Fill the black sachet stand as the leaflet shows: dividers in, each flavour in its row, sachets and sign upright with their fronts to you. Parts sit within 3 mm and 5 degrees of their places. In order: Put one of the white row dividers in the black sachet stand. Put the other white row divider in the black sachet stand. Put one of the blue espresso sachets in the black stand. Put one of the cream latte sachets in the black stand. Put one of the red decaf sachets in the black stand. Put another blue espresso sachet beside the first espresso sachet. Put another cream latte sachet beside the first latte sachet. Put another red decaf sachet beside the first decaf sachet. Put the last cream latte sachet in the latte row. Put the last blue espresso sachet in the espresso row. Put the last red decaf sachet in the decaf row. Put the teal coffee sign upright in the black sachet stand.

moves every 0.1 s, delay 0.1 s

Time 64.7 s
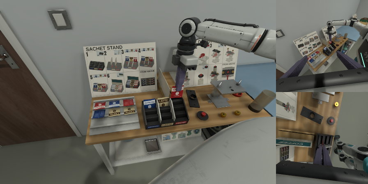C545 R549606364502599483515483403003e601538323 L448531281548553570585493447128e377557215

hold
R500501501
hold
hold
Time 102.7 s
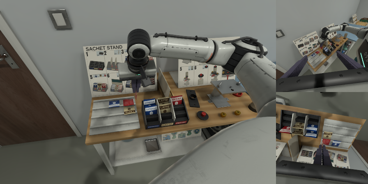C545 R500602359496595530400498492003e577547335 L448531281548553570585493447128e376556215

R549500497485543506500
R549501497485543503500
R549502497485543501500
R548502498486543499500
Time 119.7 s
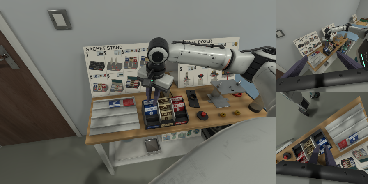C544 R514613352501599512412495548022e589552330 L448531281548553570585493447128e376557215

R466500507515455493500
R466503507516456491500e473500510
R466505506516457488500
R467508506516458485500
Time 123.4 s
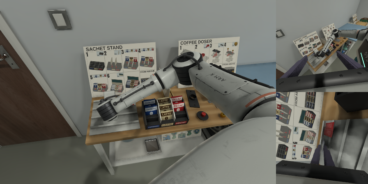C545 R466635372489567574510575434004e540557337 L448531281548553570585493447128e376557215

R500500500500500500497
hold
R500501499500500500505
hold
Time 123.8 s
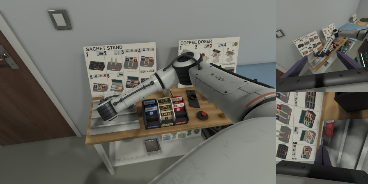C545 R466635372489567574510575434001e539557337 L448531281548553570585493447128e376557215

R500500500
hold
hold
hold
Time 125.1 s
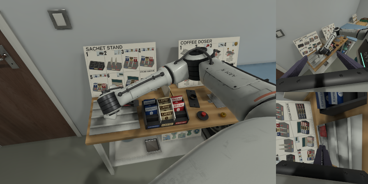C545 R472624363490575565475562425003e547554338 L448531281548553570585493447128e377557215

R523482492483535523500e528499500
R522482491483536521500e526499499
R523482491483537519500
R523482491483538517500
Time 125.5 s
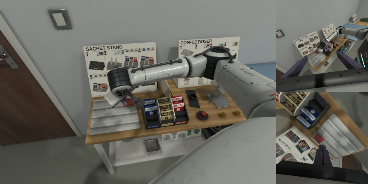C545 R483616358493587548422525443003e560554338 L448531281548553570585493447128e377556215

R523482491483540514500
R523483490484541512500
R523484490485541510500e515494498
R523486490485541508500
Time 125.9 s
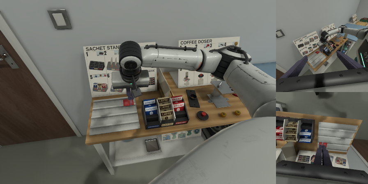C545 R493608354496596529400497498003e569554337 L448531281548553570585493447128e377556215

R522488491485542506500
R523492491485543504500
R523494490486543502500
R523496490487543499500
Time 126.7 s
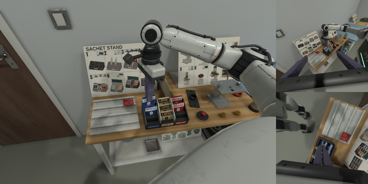C545 R512603345502599488470512595003e581553333 L448531281548553570585493447128e376557215

R511517496496512497500
R508521498499505499500
R505517499
R502510499500500500500
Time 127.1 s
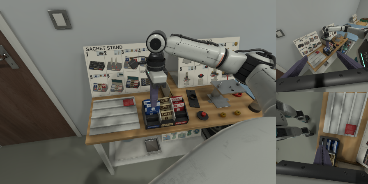C545 R517611343503599483486517598003e586554331 L448531281548553570585493447128e377557215

R501505500
hold
hold
hold
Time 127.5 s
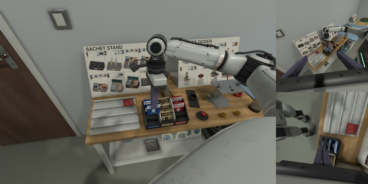C545 R518613343503598483486517597003e586555330 L448531281548553570585493447128e376557215

hold
hold
hold
hold
hold
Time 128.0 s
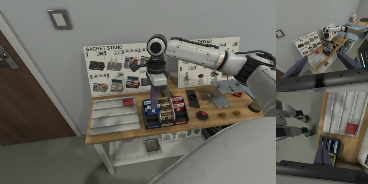C545 R518613343503598483486517597003e586555330 L448531281548553570585493447128e376557215

hold
hold
hold
R500502500
R500505500
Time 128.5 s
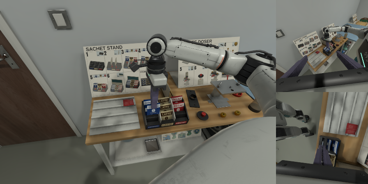C545 R518613343503598483486517597003e586555330 L448531281548553570585493447128e376557215

R500511500500500499500
R500516500
R500520499
R500521499
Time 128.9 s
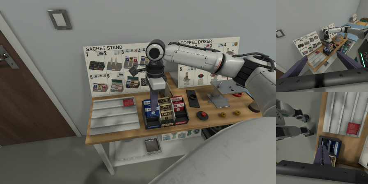C545 R518619343504598483486518597003e586557330 L448531281548553570585493447128e377557215

R500519499
R500517499
R500516498
R500514498
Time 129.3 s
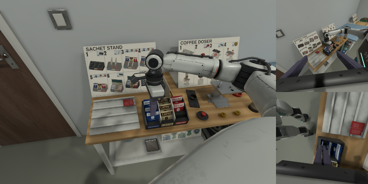C545 R518627343504598483486518597003e586560329 L448531281548553570585493447128e376557215

R500510499
R500507499
hold
hold
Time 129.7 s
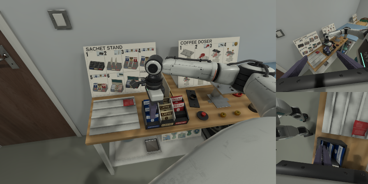C545 R518631342503598483486518597003e586561329 L448531281548553570585493447128e376557215

hold
R500500500500500500511
hold
hold
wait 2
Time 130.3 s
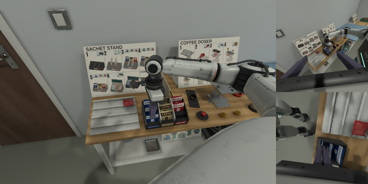C545 R518631342503598483486517597009e586561329 L448531281548553570585493447128e376557215

hold
hold
hold
R500495501
R500487502
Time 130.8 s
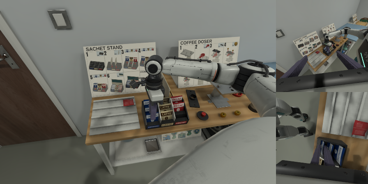C545 R518631342503598483486518597014e586562329 L448531281548553570585493447128e376557215

R499477504500499500500
R498470506501496500500
R495470508503489502508e497487505
R492477508506480504500
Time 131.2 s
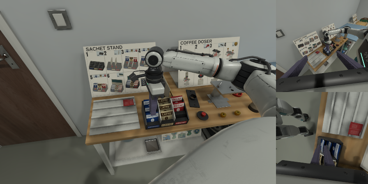C545 R517622344504599484483517597014e585559330 L448531281548553570585493447128e376557215

R490485508509470504500
R487492509511461504500
R486496510513457502500
R485498510514455500500
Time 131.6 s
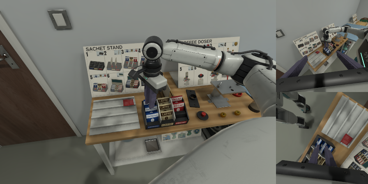C544 R513614348502600498442502581022e584555331 L448531281548553570585493447128e376556215

R485497509514454498500
R485497509515455496500e495494503
R485497510515455493500
R485497510516456490500
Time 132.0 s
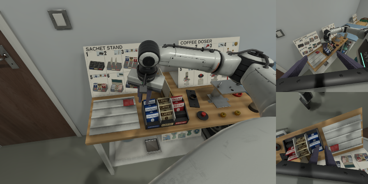C545 R506613352498598521403493524022e582554332 L448531281548553570585493447128e376556215

R485499509516457488500
R485501509516457486500
R485506509517459483500
R485510508518460481500e486500504
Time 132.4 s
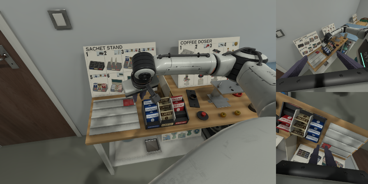C544 R499612357494591542410514458022e578554334 L448531281548553570585493447128e376556215

R485514509518461478500e484499505
R485517509518463476500
R486520508518466476500
R487521508516470477500
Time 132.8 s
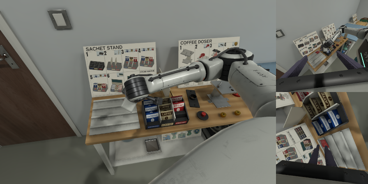C544 R493619361492579561460554426022e570554336 L448531281548553570585493447128e376556215

R490523508513477480500
R493523507509484486500
R496521505505491493500
R499515504502497497500
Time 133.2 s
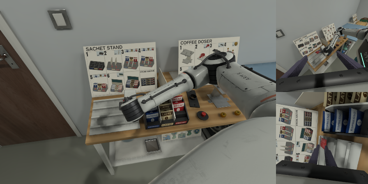C545 R488629364489568573506573432022e563558337 L448531281548553570585493447128e377556215

R499508502
R499503501
hold
hold
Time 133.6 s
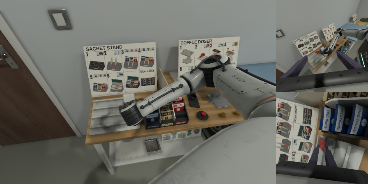C545 R487633366489567574510574434022e561560336 L448531281548553570585493447128e377556215

R501503500e500497501
R500506501
R499511502
R500514503
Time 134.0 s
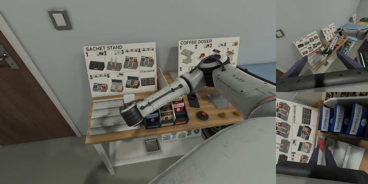C544 R487634366489567574510574434022e561560337 L448531281548553570585493447128e376557215

R500511506
R498505509500500501500
R498499509
R499495508
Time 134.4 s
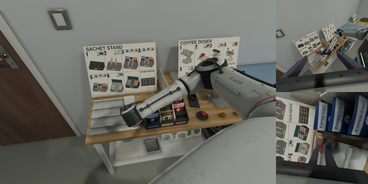C545 R487639368489567574509574434022e560562336 L448531281548553570585493447128e376557215

R499492509
R499491510
R499493509
R499496507
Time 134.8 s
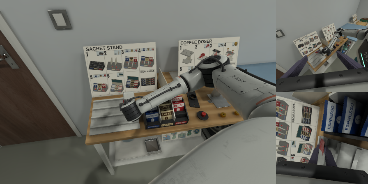C545 R486636372489567574509574434022e561560337 L448531281548553570585493447128e376557215

R499498504
hold
hold
R500500500500500500484
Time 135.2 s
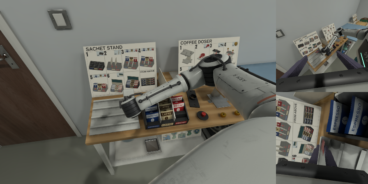C545 R486635374489567574509574434022e561559337 L448531281548553570585493447128e376557215

hold
hold
hold
hold
hold
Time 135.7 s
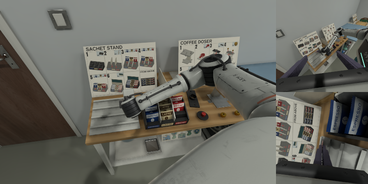C545 R486635374489567574509574434003e561559337 L448531281548553570585493447128e376557215

hold
hold
hold
R500496496
R501492492
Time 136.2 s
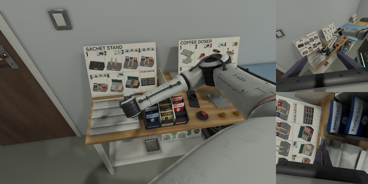C545 R486635374489567574509574434003e561559337 L448531281548553570585493447128e376557215

R504485487499500500500
R508477483498501499500
R515468485494501499500e517477502
R521461490491500499500
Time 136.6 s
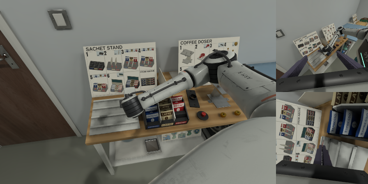C545 R489626368490569572509572432003e564557337 L448531281548553570585493447128e377557215

R526459492488500498500
R529462492486500497500
R533468492485500497500
R538475490483500497500
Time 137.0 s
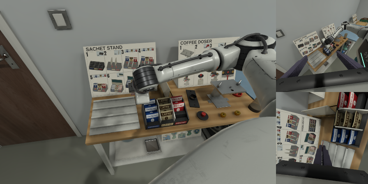C545 R501609364491581558511558420003e578544335 L448531281548553570585493447128e377557215

R543483488480500496500
R548490487478501496500
R551496486476501496500
R553499484475500496500
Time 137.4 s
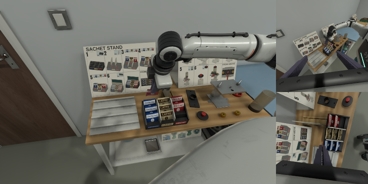C544 R521602358496595530513530406003e596539327 L448531281548553570585493447128e377557215

R553500484475500496500
R551502485476500496500
R543507487481500497500
R534512490486500497500
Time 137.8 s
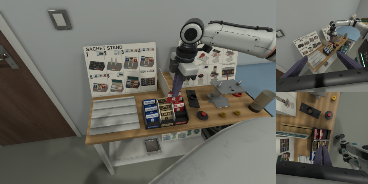C544 R543603351500600494514494401003e607539318 L448531281548553570585493447128e376557215

R523517494491500498500
R514521498
R507518499
R504511499500501499500
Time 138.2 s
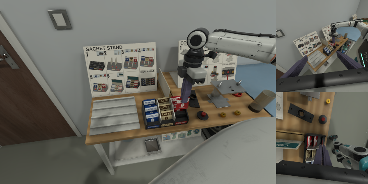C545 R552611349502598483514483403003e610540314 L448531281548553570585493447128e376557215

R502505500
R500502501
hold
hold
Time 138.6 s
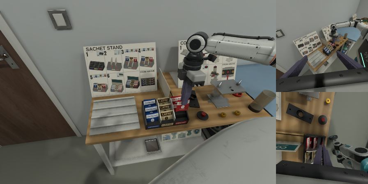C545 R553613349502598483513483402003e610541314 L448531281548553570585493447128e377557215

hold
hold
hold
hold
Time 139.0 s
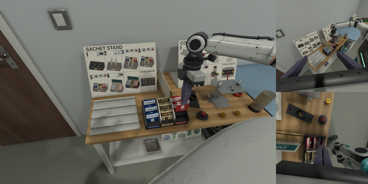C545 R553613349502598483513483402003e610541314 L448531281548553570585493447128e376557215

hold
hold
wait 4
R500502500
R500505499
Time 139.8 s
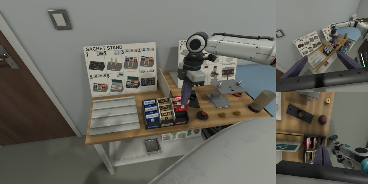C545 R553613349502598483513483402003e610541314 L448531281548553570585493447128e376557215

R501510499500499501500
R501515499
R501519500
R500520500
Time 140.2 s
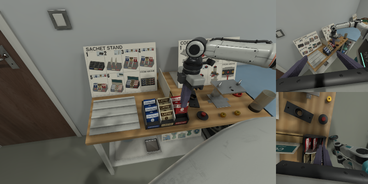C544 R553618348502598483514483403003e610541314 L448531281548553570585493447128e376557215

R500519499
R500517498
R500515498
R500513498
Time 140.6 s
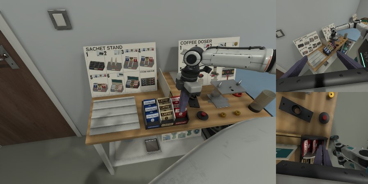C545 R553627348502598483514483403003e610542315 L448531281548553570585493447128e376557215

R500509499
R500506499
hold
hold
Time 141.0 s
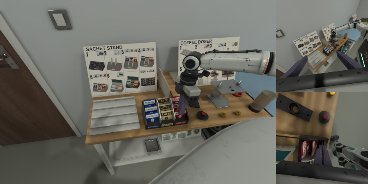C545 R553630347502598483514483403003e609543315 L448531281548553570585493447128e376557215

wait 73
R500500500500500500511
hold
hold
hold
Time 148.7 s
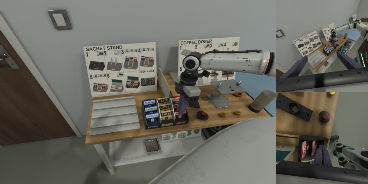C545 R553630347502599483514483403009e609543315 L448531281548553570585493447128e376557215

hold
hold
hold
R500495501
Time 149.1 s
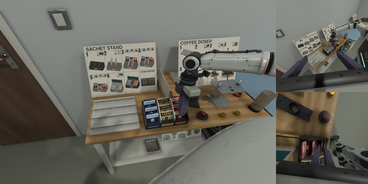C545 R553630347502599483514483403014e609543315 L448531281548553570585493447128e376557215

R500486502
R499477506501498500500
R498469510502496501510
R496468517503489502500
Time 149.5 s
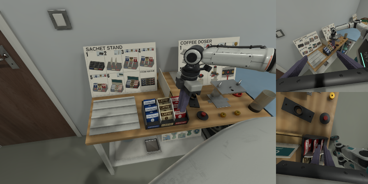C544 R553623349502599484516484403014e610542314 L448531281548553570585493447128e376557215

R494473525506479503500
R491480534510469504500e493494507 Le500499500
R489486541513461504500e492494508
R487490545514457502500
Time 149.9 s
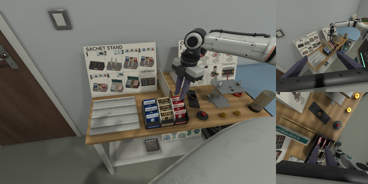C545 R550611362500600496552497415024e608540316 L448531281548553570585493447128e376556215

R487493545515456499500
R488495545516456497500
R488497544516457495500
R489497539514462494500
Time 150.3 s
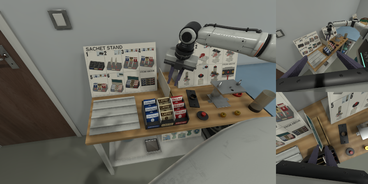C545 R544608382498598518594508467024e604540320 L448531281548553570585493447128e376556214

R491498533512469494500
R493499524510478495500
R496499515507486497500
R498499507503493498500
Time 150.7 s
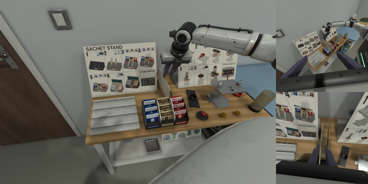C545 R541608395495595532599502510024e600540323 L448531281548553570585493447128e376556214

R499500502501498499500
hold
hold
R501501500
R500506500e501498501
